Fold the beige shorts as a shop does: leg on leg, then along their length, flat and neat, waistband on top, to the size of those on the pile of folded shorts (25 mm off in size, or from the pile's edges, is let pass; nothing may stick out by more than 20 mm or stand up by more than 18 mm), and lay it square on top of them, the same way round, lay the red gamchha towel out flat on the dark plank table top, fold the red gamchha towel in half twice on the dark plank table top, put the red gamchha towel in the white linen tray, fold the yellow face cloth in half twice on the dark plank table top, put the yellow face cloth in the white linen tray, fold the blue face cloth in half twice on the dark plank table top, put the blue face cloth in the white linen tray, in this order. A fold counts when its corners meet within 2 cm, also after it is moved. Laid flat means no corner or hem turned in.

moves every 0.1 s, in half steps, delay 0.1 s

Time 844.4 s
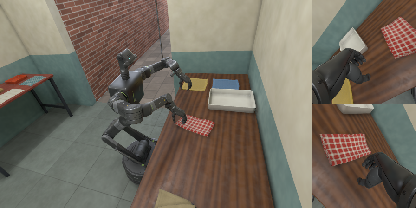C535 R514714488486599490599514501043t515518624i521575625m504576625r487577622l472578609e451640431 L537695571494600506408492539043t515482624i521424626m504424626r487424622l472422609e504664653

R512530563
R513532559
R515534558
R516538556
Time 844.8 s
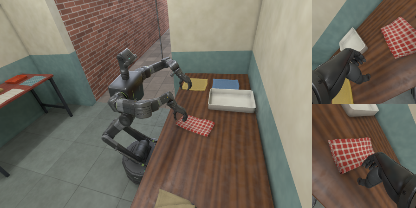C535 R517720501486598488599514501043t515518624i521575625m504576625r487577622l472578609e463641441 L537695571494600506408492539043t515482624i521424626m504424626r487424622l472422609e504664653

R516542556e546522550
R515546552
R513552546
R511554539
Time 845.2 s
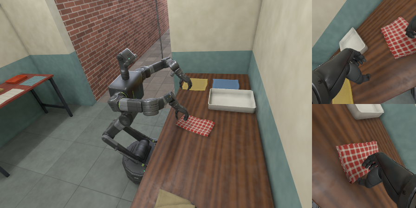C535 R521728512486598488599514501043t515518624i521575625m504576625r487577622l472578609e473646451 L537695571494600506408492539043t515482624i521424626m504424626r487424622l472422609e504664653

R506548525499502498500
R502536514
R499520504
R498506501
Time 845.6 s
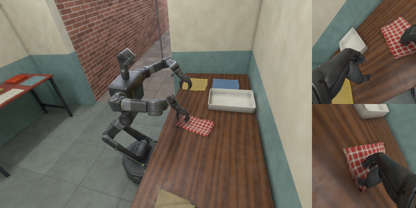C535 R523738518486598487599514500043t515518624i521575625m504576625r487577622l472578609e478654457 L537695571494600506408492539043t515482624i521424626m504424626r487424622l472422609e504664653

hold
hold
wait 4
R497498497
R497500497
